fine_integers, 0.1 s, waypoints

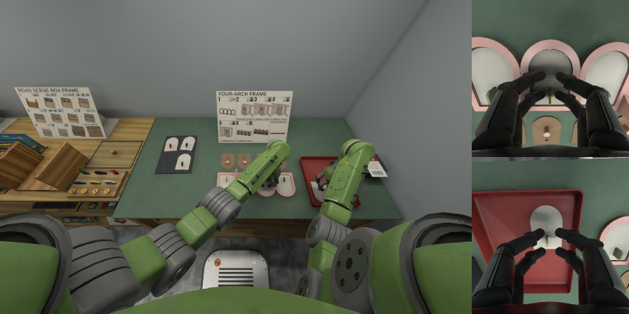R 428 -420 72, -3 -1 -100, 0 100 -1, 15, tips 18 -16 146, 18 15 146, -18 16 146, -18 -16 147. L 467 -154 27, -4 4 -100, 0 100 4, 15, tips 18 15 146, 18 -15 147, -18 -16 146, -18 16 146. Base. Head 0 54. Camera 106 -3 754, 58 0 -81, 0 -100 0
42765,-42034,7215,25,-31147,129,1546,1818,-1597,14648,1842,1549,14635,-1842,1579,14628,-1842,-1604,14684,46714,-15361,2711,38,-30965,-562,1462,1812,1546,14623,1842,-1517,14672,-1842,-1605,14647,-1842,1578,14626,0,0,0,5,9481

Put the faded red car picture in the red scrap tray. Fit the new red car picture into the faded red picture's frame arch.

43557,-31247,9232,30,-31097,81,1558,1818,-1593,14652,1842,1541,14639,-1842,1643,14627,-1842,-1584,14661,47226,-13775,8117,1986,-30830,-286,1491,1809,1537,14623,1842,-1596,14638,-1842,-1634,14666,-1842,1629,14625,44,6,1,-29,9435
